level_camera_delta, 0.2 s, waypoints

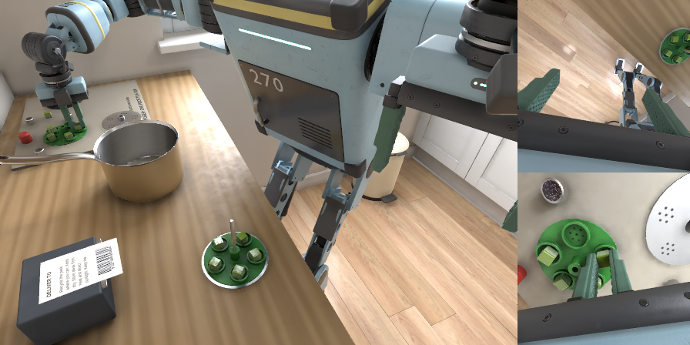R -520 470 791, 0 100 1, 92 -1 38, 16. L 172 203 226, 0 100 0, -74 0 67, 110. Base. Camera 506, -1 64 77, 100 1 0

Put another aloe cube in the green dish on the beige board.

R501504500500500500509 L501500499500500500500 B500500500
